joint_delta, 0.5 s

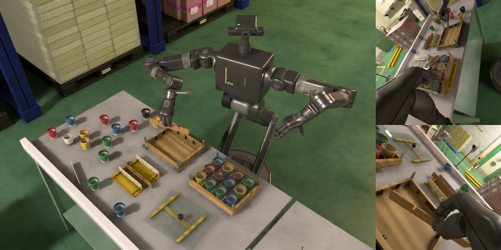R joints 73 61 -64 128 53 -80 57, 451 -210 988, 7 1 -100, 99 13 7, 0, tips 15 41 124, 23 55 125, 6 55 125, -10 43 56, -22 42 51. L joints -12 92 40 103 123 -87 -40, 351 400 1118, 0 0 -100, -50 87 0, 96, tips 15 12 123, 21 -106 124, 4 -106 125, -13 -107 122, -28 -104 102. Torso joints 284. Base. Camera 1598 685 2265, -62 -42 -66, -53 85 -4

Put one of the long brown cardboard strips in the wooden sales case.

R499503500500501503498500t501508497i499495498m500497499r500500500l500500500 L500501500502500502503500 B545616392
